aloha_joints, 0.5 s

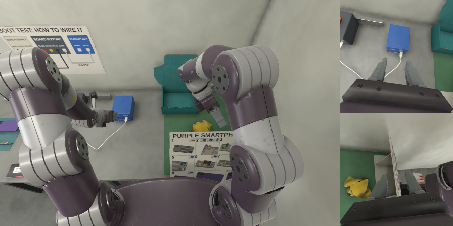R joints -14 17 25 93 155 -83 107, 346 -213 322, -43 -55 -72, -86 1 51, 49. L joints 18 33 5 131 152 28 8, 476 270 198, 60 -4 -80, -7 -100 0, 50. Torso joints 779. Base. Head -3 54. Camera 14 -2 844, 58 -3 -81, -5 -100 0
[0.306, 0.577, 0.096, 2.291, 2.653, 0.486, 0.133, 0.53, -0.248, 0.291, 0.436, 1.629, 2.700, -1.456, 1.874, 0.52, 0.779, 0.000, 0.000, 0.000, -0.050, 0.949]

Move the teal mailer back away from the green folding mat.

[0.042, 0.685, 0.047, 2.057, 2.868, 0.183, 0.184, 0.53, -0.248, 0.290, 0.436, 1.630, 2.701, -1.456, 1.875, 0.52, 0.779, 0.000, 0.000, 0.000, -0.048, 0.949]
